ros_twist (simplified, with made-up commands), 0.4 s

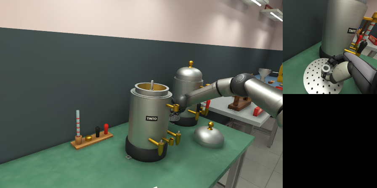R 558 -595 112, 58 -17 -79, -27 -96 1, 19, tips 13 23 104, 20 54 106, 5 54 105, -9 35 49. Base. Camera 279 382 525, 43 -86 -29, -88 -46 7

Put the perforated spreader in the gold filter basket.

twist: {linear: {x: 0.010, y: 0.016, z: 0.227}, angular: {x: 0.01, y: 0.03, z: 0.09}}
gripper: {position: 0.004}
thumb: {thumb_x: 0.000, thumb_y: 0.000, thumb_z: 0.000}
index: {index_x: 0.000, index_y: 0.000, index_z: 0.000}
middle: {middle_x: 0.000, middle_y: 0.000, middle_z: 0.000}
ring: {ring_x: 0.000, ring_y: 0.002, ring_z: -0.004}
cmd_vel: {linear: {x: 0.000, y: 0.000}, angular: {z: 0.000}}
